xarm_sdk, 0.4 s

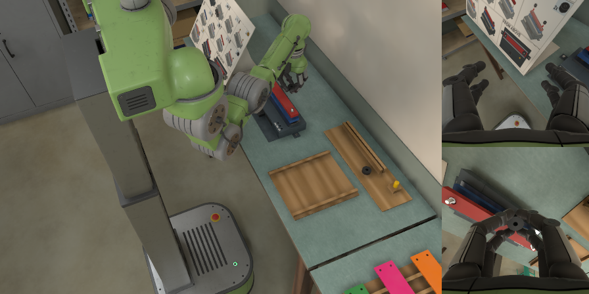R 509 128 967, 0 0 -100, 62 -79 0, 2, tips 19 -9 146, 18 9 146, -18 9 146, -18 -9 146. L 254 307 955, 50 61 -62, 77 -64 0, 101, tips 18 59 146, 18 -58 147, -18 -58 146, -18 59 147. Base. Camera -43 -822 1999, 16 60 -78, 93 -36 -8
right.set_servo_cartesian([508.8, 128.5, 967.2, 179.8, 0.1, 38.0])
right.set_gripper_position(13)
right.move_thumb(18.7, -8.5, 146.1)
right.move_index(18.4, 9.3, 146.2)
right.move_middle(-18.4, 9.1, 145.8)
right.move_ring(-18.4, -9.0, 146.1)
left.set_servo_cartesian([254.0, 306.6, 955.3, -179.8, -52.0, 50.0])
left.set_gripper_position(681)
left.move_thumb(18.4, 58.7, 146.4)
left.move_index(18.4, -58.4, 146.7)
left.move_middle(-18.4, -58.4, 146.4)
left.move_ring(-18.4, 58.8, 147.1)
base.move(0.0, 0.0, 0.0)

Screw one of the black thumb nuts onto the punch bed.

right.set_servo_cartesian([487.3, 189.1, 978.6, 180.0, 0.0, 55.5])
right.set_gripper_position(0)
right.move_thumb(18.3, -1.7, 142.6)
right.move_index(18.4, -2.0, 141.2)
right.move_middle(-18.4, -1.8, 140.9)
right.move_ring(-18.4, 2.4, 141.2)
left.set_servo_cartesian([253.9, 306.4, 955.3, -179.9, -52.1, 50.0])
left.set_gripper_position(682)
left.move_thumb(18.4, 58.3, 146.1)
left.move_index(18.4, -58.3, 146.4)
left.move_ring(-18.4, 58.7, 147.2)
